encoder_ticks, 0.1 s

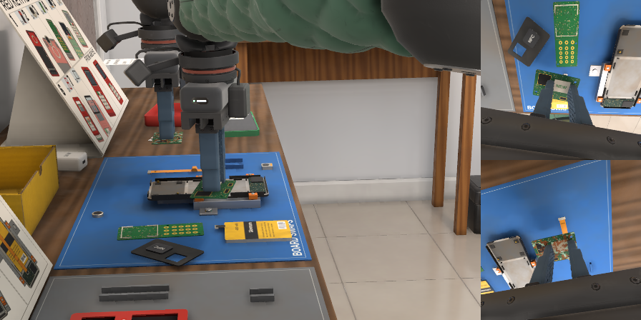R joints -41 129 36 116 112 -68 56, 685 -339 72, 0 1 -100, -17 -99 -1, 23. L joints 105 21 -99 108 -77 83 -116, 656 -87 72, -1 1 -100, -35 -94 0, 23. Torso joints 460. Camera 798 806 364, -18 -94 -29, -98 20 -2
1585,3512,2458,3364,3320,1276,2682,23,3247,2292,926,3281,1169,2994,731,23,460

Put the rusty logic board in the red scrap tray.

1619,3448,2427,3359,3297,1238,2631,0,3242,2223,930,3211,1173,2991,782,0,460
